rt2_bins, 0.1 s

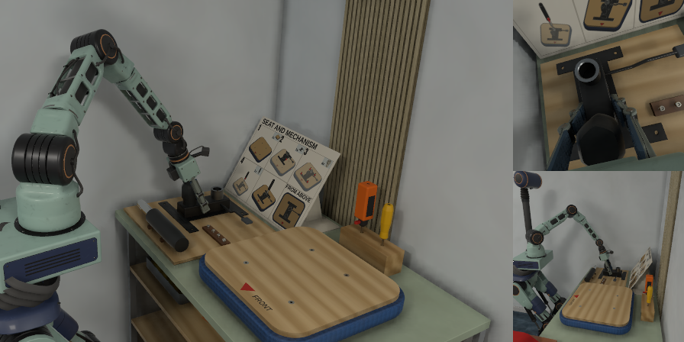R 602 231 759, 39 -5 -92, -13 -99 0, 55. Base. Camera -390 -1142 1563, 62 69 -37, 76 -65 6

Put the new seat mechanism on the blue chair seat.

0 128 129 138 128 128 128 171 128 128 128
